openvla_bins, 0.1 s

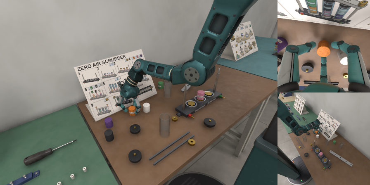R -36 88 803, 8 84 53, 98 -16 11, 50, tips 0 -34 152, 28 16 152, -29 17 152. Base. Camera 1336, -8 -84 -53

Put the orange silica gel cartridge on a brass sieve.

128 128 128 128 128 128 82 128 130 128 127 127 128 130 127 128 128 128 128
